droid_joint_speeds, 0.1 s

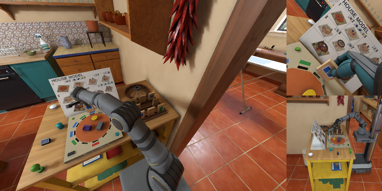R joints -25 40 10 63 -32 46 43, 604 273 114, 2 0 -100, 100 6 2, 7, tips 13 33 105, 18 53 107, 3 52 106. Torso joints 473. Base. Camera 16 123 613, 68 -33 -65, -43 -90 0

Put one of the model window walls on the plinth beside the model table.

[-0.02, 0.02, -0.04, 0.09, -0.03, -0.10, 0.07, 1.00, 0.000, 0.000, 0.000, 0.000, 0.000, 0.000, 0.000, 0.000, 0.000, 0.000, 0.000, 0.000, 0.00]
